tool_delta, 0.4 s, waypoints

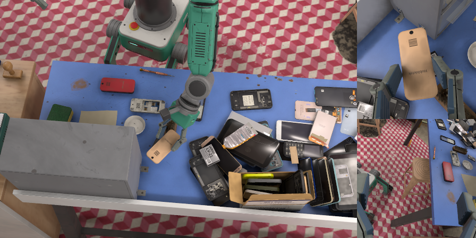R -410 1183 982, 82 53 -20, -17 -11 -98, 116. L -49 1310 524, -43 77 -48, -74 0 67, 49. Camera 2139, -1 91 41, 100 1 0

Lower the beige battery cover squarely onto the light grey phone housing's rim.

L493538499466500540488
